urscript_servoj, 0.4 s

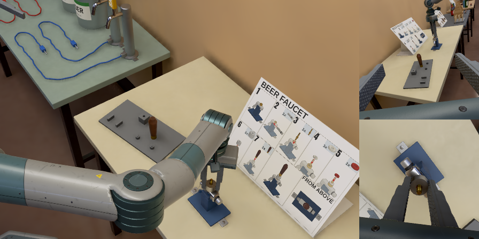R joints 93 53 -108 81 -86 75 164, 662 -439 122, 0 0 -100, -69 73 0, 30. L joints -22 50 43 124 129 -69 122, 408 357 329, 43 -89 -16, -90 -42 -9, 128. Torso joints 807. Base. Camera 143 -991 1209, 40 55 -73, 81 -59 0
servoj([1.6257, 0.9201, -1.8886, 1.4197, -1.4998, 1.3004, 2.8698]) # right
rq_move(196) # right
servoj([-0.3830, 0.8664, 0.7446, 2.1727, 2.2562, -1.2078, 2.1304]) # left
rq_move(0) # left
set_torso([0.807])
set_base([0.000, 0.000, 0.0000])

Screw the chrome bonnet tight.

servoj([1.6171, 0.9217, -1.8736, 1.4176, -1.5058, 1.3070, 2.4939]) # right
rq_move(166) # right
set_base([0.000, 0.000, -0.0001])
